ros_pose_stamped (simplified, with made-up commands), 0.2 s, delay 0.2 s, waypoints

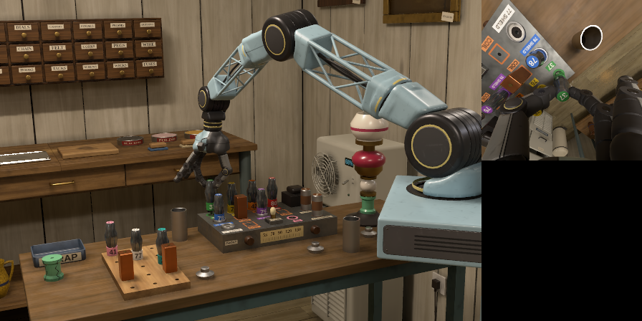R 801 -481 174, 8 0 -100, 99 -7 8, 19, tips 0 -21 174, 30 108 170, 0 21 177, -30 108 170. Base. Camera 44 1346 669, 33 -92 -21, -94 -33 -3
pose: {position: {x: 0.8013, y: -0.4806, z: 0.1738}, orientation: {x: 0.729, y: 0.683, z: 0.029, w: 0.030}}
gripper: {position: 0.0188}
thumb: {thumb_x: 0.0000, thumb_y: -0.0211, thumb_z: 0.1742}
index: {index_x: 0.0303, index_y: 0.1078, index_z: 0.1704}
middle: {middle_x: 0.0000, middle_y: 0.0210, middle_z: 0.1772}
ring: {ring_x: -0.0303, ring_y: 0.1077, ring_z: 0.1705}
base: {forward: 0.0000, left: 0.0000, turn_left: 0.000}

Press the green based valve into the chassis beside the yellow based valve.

pose: {position: {x: 0.8007, y: -0.4787, z: 0.1638}, orientation: {x: 0.729, y: 0.683, z: 0.026, w: 0.028}}
gripper: {position: 0.0050}
thumb: {thumb_x: 0.0000, thumb_y: 0.0170, thumb_z: 0.1522}
index: {index_x: 0.0303, index_y: 0.1081, index_z: 0.1703}
middle: {middle_x: 0.0000, middle_y: -0.0379, middle_z: 0.1332}
ring: {ring_x: -0.0303, ring_y: 0.1087, ring_z: 0.1697}
